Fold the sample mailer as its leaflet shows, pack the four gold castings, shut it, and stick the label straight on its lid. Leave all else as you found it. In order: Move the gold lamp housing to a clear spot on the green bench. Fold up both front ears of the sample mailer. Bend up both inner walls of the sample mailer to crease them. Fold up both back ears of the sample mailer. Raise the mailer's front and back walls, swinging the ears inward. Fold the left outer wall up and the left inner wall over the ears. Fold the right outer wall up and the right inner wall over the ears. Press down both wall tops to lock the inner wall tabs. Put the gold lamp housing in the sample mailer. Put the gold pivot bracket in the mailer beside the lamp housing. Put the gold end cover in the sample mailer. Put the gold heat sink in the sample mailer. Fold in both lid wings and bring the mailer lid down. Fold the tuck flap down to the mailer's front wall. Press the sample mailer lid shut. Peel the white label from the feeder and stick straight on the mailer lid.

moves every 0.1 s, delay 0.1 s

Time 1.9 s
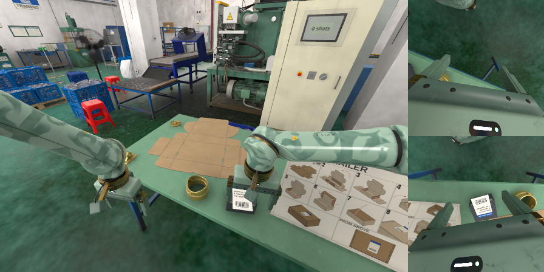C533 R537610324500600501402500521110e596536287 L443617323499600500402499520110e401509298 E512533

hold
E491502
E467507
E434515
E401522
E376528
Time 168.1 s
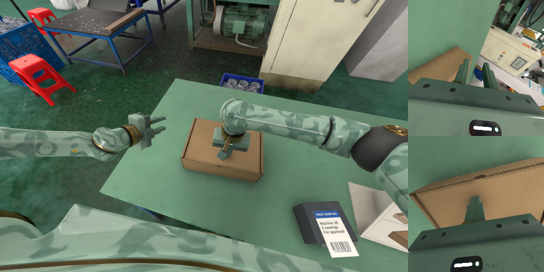C554 R524631322500600500402500520000e588567290 L463618349550547573510413549030e377557284 E511554

R500488500
R501477500
R501471500
R501471500501498499540
R504473502505491497500
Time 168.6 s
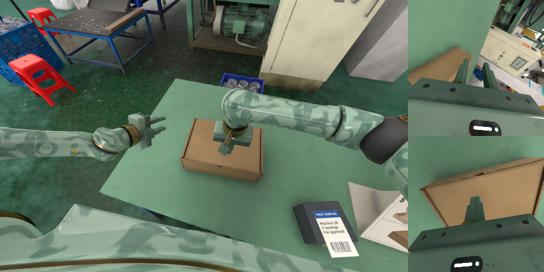C554 R525622322500600501402500520000e589562291 L463618349550547573510413549030e377557284 E511554

R510477503510484494500e507487500
R524478504512481492500e518489494
R537478505513480492500
R545478505513480493500
R549478505513480492500
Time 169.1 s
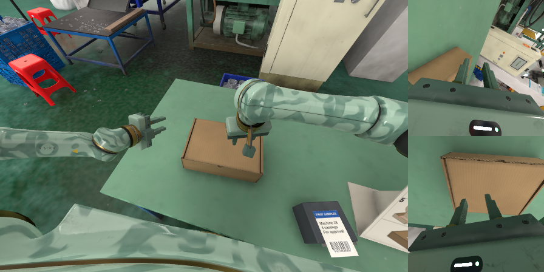C554 R537609324508597522401510490040e598555289 L463618349550547573510413549030e377557284 E511554

R550477505513480492500 L500499500
R550477506513480492500
R550478506512480492500
R549478505512480492500
R547480503513480493500
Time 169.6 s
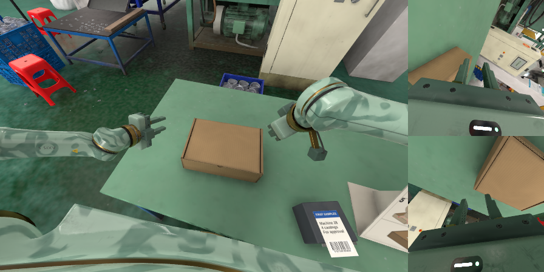C554 R564597327508588547414530459040e621552271 L462618349550547573510413549030e377557284 E511554

R544482501514480493500
R541487496513480492500
R538492491513480492500
R535498485514480493500
R532503479514480493500
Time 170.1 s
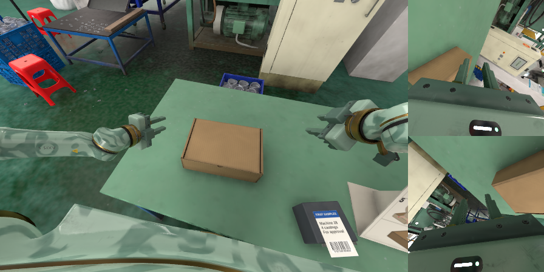C555 R586590325498573568439553441040e637550240 L462618349550547573510413549030e377557284 E511554

R532508472513479493500
R532511468513479493500
R533513465513480493500
R533514464513480494500
R531511468513483494500
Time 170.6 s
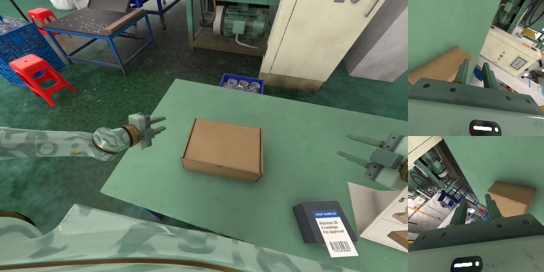C554 R604596309479557579472574439040e638537205 L462618349550547573510413549030e377557284 E511554

R527509473511485495500
R525510474510485495500
R527512469511482494500
R531513464513480493500
R533514461513480493500
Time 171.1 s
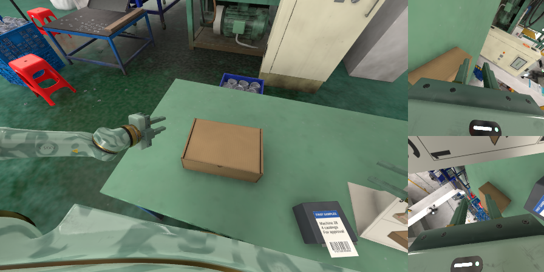C554 R620601292459544580500588452040e635524200 L463618349550547573510413549030e377557284 E511554

R529512466511483495500
R516507481506490498500
hold
R498500501501499500500
hold
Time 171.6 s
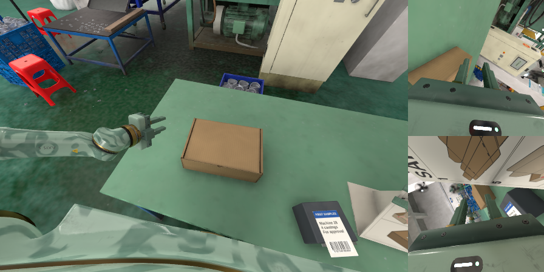C554 R629606281446537575515593465040e636528202 L462618349550547573510413549030e377557284 E511554

hold
hold
hold
R500499501
R500499502
hold
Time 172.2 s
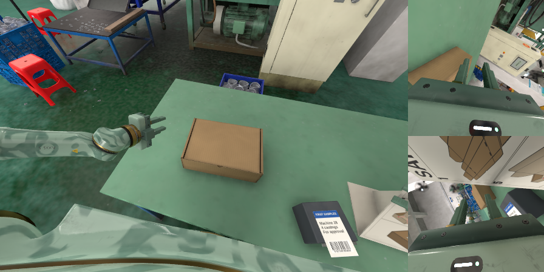C554 R629606281445537575515593466040e637529202 L463618349550547573510413549030e377557284 E511554

hold
hold
B499503495
B497511484
B494521471
R497498499 B492530458
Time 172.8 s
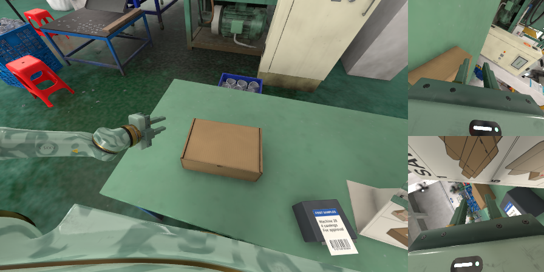C555 R629606281445537575515593466040e636529202 L462618349550547573510413549030e376557284 E511554

B491537448
B490542441
B490544438
B490544439
B490540444
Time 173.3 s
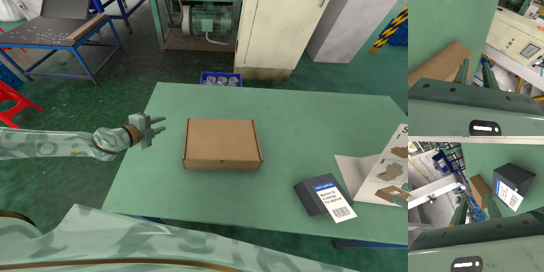C554 R629606281445537575515593466040e636529202 L462618349550547573510413549030e377557284 E511554

B491534452
B493526463
B496517477
B498507490
hold
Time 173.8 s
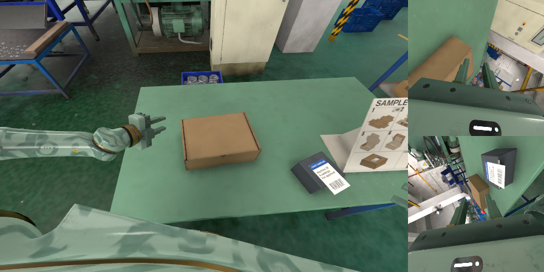C554 R629605281446537575515593466040e637529202 L463618349550546573510413549030e378557284 E511554

hold
hold
hold
R498517502
R498535503500499500500
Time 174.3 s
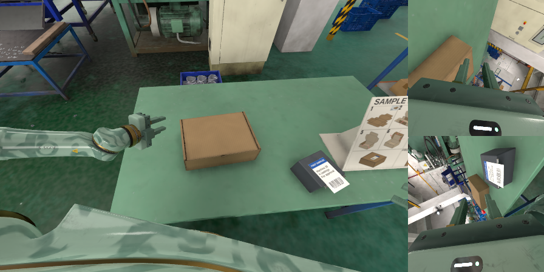C554 R629605281445537575515593466040e637529202 L463618349550547573510413549030e377557284 E511554

R498543504
R497543504500499500500
R496542503
R497538503
R498524502499500499500
